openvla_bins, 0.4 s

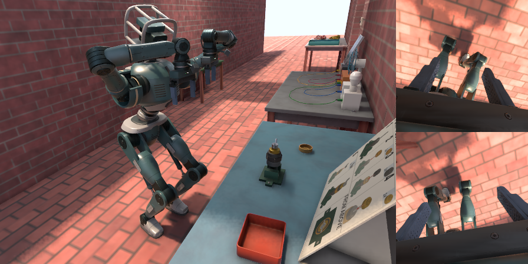R -58 -144 1052, 5 91 41, -59 36 -73, 110. L 65 -264 1264, 5 91 41, -40 40 -83, 70. Base. Camera 544, -5 -91 -41

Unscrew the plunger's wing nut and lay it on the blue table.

163 117 145 128 121 125 255 186 154 158 124 76 105 162 128 128 128
